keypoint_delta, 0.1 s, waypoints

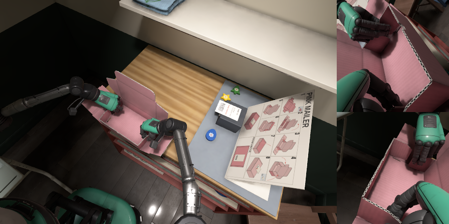R -56 752 291, -13 98 -15, -79 -1 61, 0, tips 16 39 124, 23 52 125, 8 51 125, -10 43 56, -20 38 63. L -218 749 441, 14 93 34, -91 -1 41, 0, tips 15 -38 124, 23 -51 124, 6 -51 125, -10 -43 56, -22 -42 51. Base. Camera 1640, 5 87 50, 100 -6 0

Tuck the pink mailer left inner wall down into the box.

R501505502504500494497500499t502520492i498492496m497490494r500499501l499500501 L501501503499500498499500498t500498499i500500500m500501499r500500500l501501501 B500500500
